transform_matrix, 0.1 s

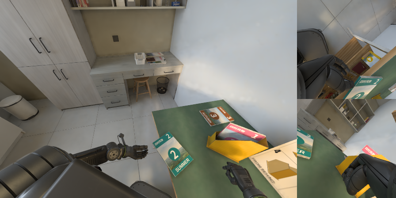R 361 -268 72, 42 14 -90, 85 28 44, 0, tips 18 37 68, 15 39 104, 5 36 62, -9 33 56, -19 32 50. L 329 129 3, 56 -83 0, 0 0 100, 24, tips 13 -21 104, 18 -57 105, 3 -57 106, -10 -58 102, -23 -60 91. Base. Head 22 44. Camera 127 30 641, 66 27 -70, 37 -93 0
right matrix: -0.311 0.854 0.418 0.361 0.950 0.280 0.135 -0.268 -0.002 0.439 -0.898 0.072; gripper: 0.000; thumb: 0.018 0.037 0.068; index: 0.015 0.039 0.104; middle: 0.005 0.036 0.062; ring: -0.009 0.033 0.056; little: -0.019 0.032 0.050
left matrix: 0.831 -0.003 0.556 0.329 0.556 -0.005 -0.831 0.129 0.005 1.000 -0.002 0.003; gripper: 0.024; thumb: 0.013 -0.021 0.104; index: 0.018 -0.057 0.105; middle: 0.003 -0.057 0.106; ring: -0.010 -0.058 0.102; little: -0.023 -0.060 0.091
base: 0.000 0.000 0.000
head: 0.382 0.774

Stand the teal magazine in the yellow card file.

right matrix: -0.311 0.854 0.418 0.360 0.950 0.280 0.135 -0.268 -0.002 0.439 -0.898 0.072; thumb: 0.018 0.038 0.068; index: 0.014 0.040 0.105; middle: 0.005 0.036 0.063; ring: -0.009 0.034 0.056; little: -0.018 0.032 0.050
left matrix: 0.831 -0.003 0.556 0.335 0.556 -0.005 -0.831 0.120 0.005 1.000 -0.003 0.002
